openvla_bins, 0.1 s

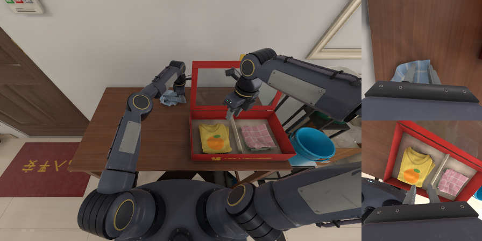R 209 -22 546, 1 58 81, 87 -40 28, 30. L 15 -141 876, 15 57 81, 0 81 -58, 30. Base. Head 0 54. Camera 649, 0 -58 -81

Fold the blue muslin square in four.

128 128 128 128 128 128 70 128 128 129 128 128 128 70 128 128 128 128 128
